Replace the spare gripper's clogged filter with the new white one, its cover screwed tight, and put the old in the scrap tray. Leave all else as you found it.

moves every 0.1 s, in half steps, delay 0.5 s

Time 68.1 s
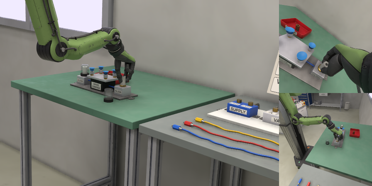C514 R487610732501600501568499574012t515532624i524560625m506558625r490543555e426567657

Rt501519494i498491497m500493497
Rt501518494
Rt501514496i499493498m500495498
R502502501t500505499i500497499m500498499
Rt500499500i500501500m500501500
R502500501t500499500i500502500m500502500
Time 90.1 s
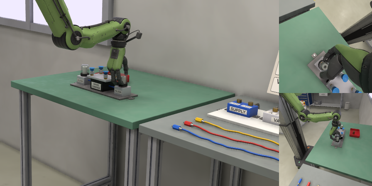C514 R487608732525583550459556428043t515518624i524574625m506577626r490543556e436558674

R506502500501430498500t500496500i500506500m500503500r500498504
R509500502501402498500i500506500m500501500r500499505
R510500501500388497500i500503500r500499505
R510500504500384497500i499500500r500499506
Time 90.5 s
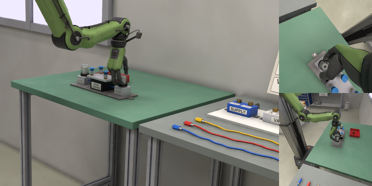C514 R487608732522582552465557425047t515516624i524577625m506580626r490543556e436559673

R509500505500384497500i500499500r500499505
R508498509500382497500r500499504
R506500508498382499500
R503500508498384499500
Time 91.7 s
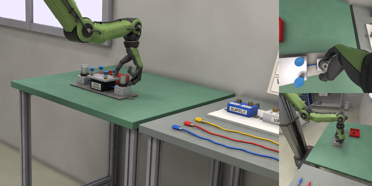C514 R487608733448583478577556529055t514512624i524582625m506582626r490540566e446551679

R492500503499412502500
R494500500500440500500
R498500499500470500500
R498500499
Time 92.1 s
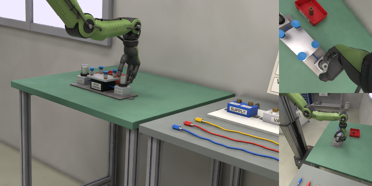C514 R487608733482582446529557577055t514512624i524582625m506582626r490540566e446548684

hold
hold
Rt500505500i500495500m500495500
hold
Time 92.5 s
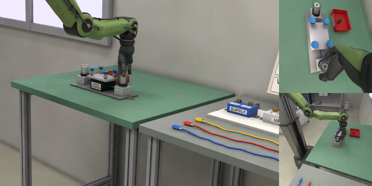C514 R487608733507582443491557581055t515512624i524582625m506582626r490540566e445548685

Rt500505500i500495500m500495500
Rt500504500i499500500m500499500
Rt500504500
Rt501503500i500498500m500497499
Rt501506499i500494499m500495498r500500498
Rt501510499i500492499m500492498r500500497
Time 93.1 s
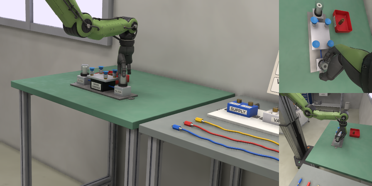C514 R487608733508582443490557581048t515516624i524579626m506579626r490540566e444548685

R500500500500508500500
R503500500500524500500t500511499r500500497
R507500498500552500500r500500497
R508500497500580500500t502511498m500493499
R510500495500596500500i499497500r500500497
R511500494500602500500
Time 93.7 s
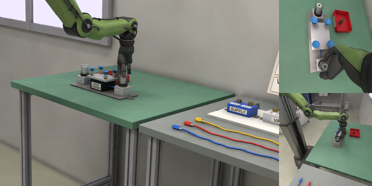C514 R487608733507582443492557582044t515517624i524576625m506578625r490540563e444548685

R509500492500604500500r500501497
R508500491500606500500
R505502488500606500500
R503500487500604500500t503510499m500492498r500501499
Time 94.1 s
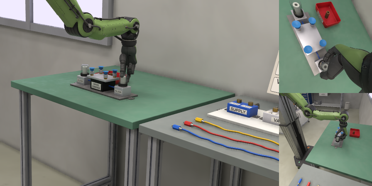C514 R487608733478582448534557575043t513518624i524575625m506578625r490540560e446548684

R502502489500604500500
R499502489502606501500
R496502489500606503500i500496499r499501499
R494502492500604503500
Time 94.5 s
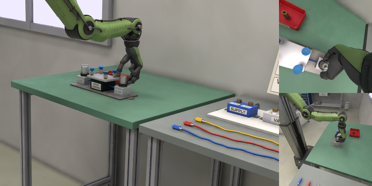C514 R488608733448583478577556530043t514519624i523575625m506578626r490541557e446551679

R492502493500604503500
R490502496500604503500
R490500499502606504500i499499500m500494499
R489500501502606504500
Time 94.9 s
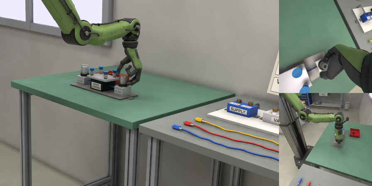C514 R488608732449583521577556469043t515518624i524575625m506577625r490542556e444555673

R489502504500604503500
R489502504500604503500
R489502506502590501500
R492502506502566501500
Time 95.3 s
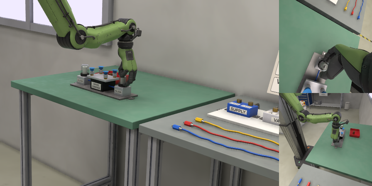C514 R487608731477582552533557425042t515517625i524573625m506577625r489543556e440558671

R495502506502540501500
hold
hold
hold
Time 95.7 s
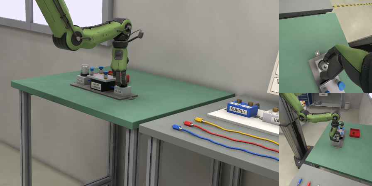C514 R487608731516582554473557422042t514518624i523573625m505577625r489543556e437559673

Rt501506499m500497499
R499500504t499500500i500499500m499500500
R499500504501496498500t500498500i500502500m500502500
R500500503501492498500t500497500i500503500m500503500
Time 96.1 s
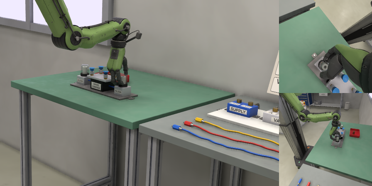C514 R487608731525583550460556428042t514518624i523574625m505577625r489543556e436559674

R502502501501482498500t501496500i500504500m500505500
R504502501501464498500t501495500i500506500m500504500r500499502
R507502501501434498500t501497500i500507501m501502500r501498506
R508500499501408498500r501497507
R510500501500394497500t501500500i500502500r501498506
R510498504500390497500r500500504
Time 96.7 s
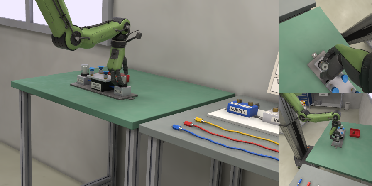C514 R487608732523582551463556426047t513515624i523575625m505579625r489543556e436559673

R509498505500388497500i500499500r500500503
R508498507500388497500
R506500508498390499500r500500501
R505500510498390499500
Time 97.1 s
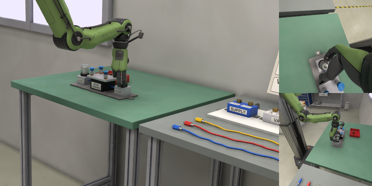C514 R487608732495582557506557418055t514512624i523582625m506582625r490540562e439559672

R504500511498388499500
R501500511498388499500
R496500510497390500500
R495500509497390500500
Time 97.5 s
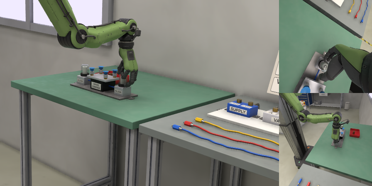C514 R488608732456583535565556448055t515512624i523582625m506582625r490540566e443556673

R494500510500390500500
R492500509500390500500
R491498508499390502500
R490500505499396502500
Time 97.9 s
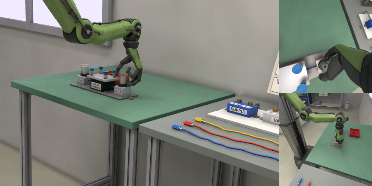C514 R488608733445583491582556511055t515512624i523582625m506582625r490540566e446552678

R492500503500418500500
R494500500500444500500
R496500499500472500500
hold
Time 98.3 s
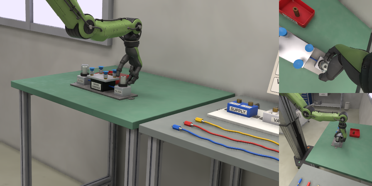C514 R487608733468582453548557566055t515512624i523582625m506582625r490540566e447548683

hold
R500500500500500500500
hold
Rt500504500i500496500m500496500
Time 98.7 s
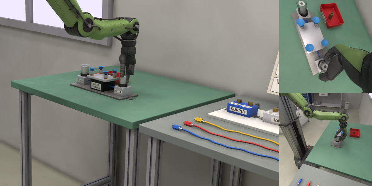C514 R487608733496582443507557582055t515512624i523581625m506582625r490540566e445548685

Rt500505500i500495500m500495500
Rt500505500i500495500m500495500
Rt500504500i500495500m500495500
Rt500504500i500501500m501500500
Rt500505499i500498499m500497499
Rt501517497i500492499m500492498r500501498
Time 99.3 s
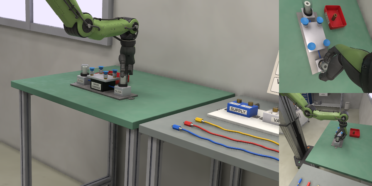C514 R487608733497582443506557582049t515514624i523579625m506579625r490540566e445548685

Rt502526493i499485497m499486496r500500497
R500500500499502502500t502528492i499485497m500484495r500500497
R503498500499514502500t502529492i499486497m500482495r500500497
R506498500500528500500r500500497
R508498497500552500500t504529492r500500497
R510498495497570500500r500500497
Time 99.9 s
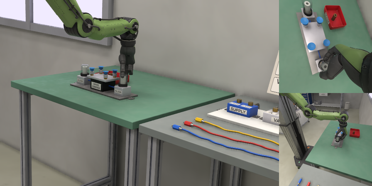C514 R487608733497582443506557582044t515518624i524577625m506578625r490540565e445548685

R511500494499580502500
R511500494499584502500t506529492i498488498r500501498
R509500492499584502500
R508500491499584502500
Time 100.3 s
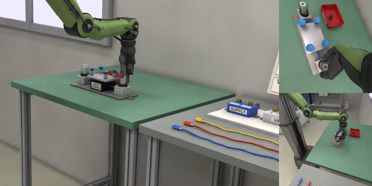C514 R487608733492583444515556581041t513519624i524573625m506578625r490541561e445549684

R506500490497584503500r500501499
R504500490497584503500
R502500491497584503500
R501500490500584503500m499481494r499501499
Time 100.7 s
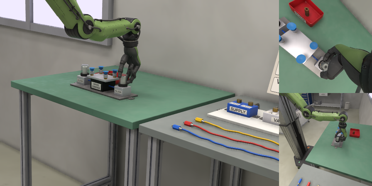C514 R487608733461583461560555558041t514519624i524573625m506578626r490541558e446550681

R498500490500582503500
R497500492499578504500
R497500495498562506500
R495502496498544506500t508529492m499482495
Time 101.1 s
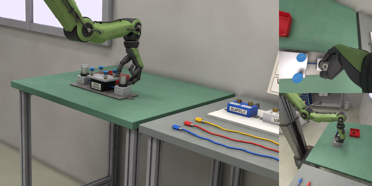C514 R488608733446583491582555513041t515520624i524573625m506578626r490542557e445553676

R496502499499524504500
Rt512531491m499484495
hold
Rt514532491i497491498
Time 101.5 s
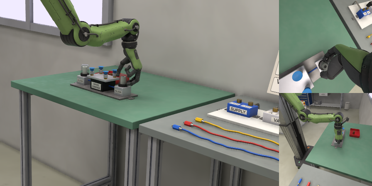C514 R488608732449584520579555472040t513519624i525572625m506577625r489543556e444556673

R495500503498504506500
R494500500498520506500
R494500500498536506500t515532491
R498500506499528504500i497490497m500493498
